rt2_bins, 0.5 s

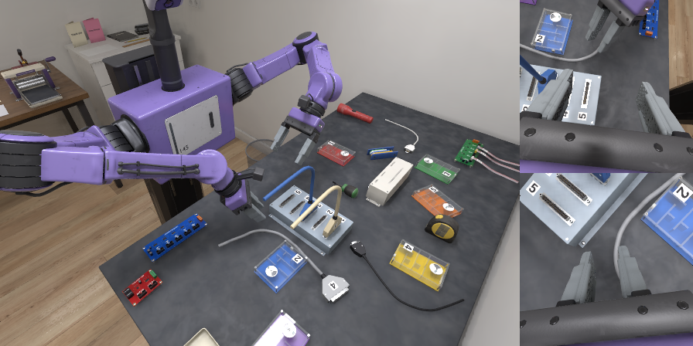R 430 -55 78, 37 39 -84, 73 -68 0, 30. L 415 88 191, -4 -72 -70, -100 7 -1, 80. Base. Camera 768 -433 681, -49 56 -67, 76 65 -1

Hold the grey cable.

0 108 80 116 130 127 176 173 128 128 128 128 128 128 38 128 128 128
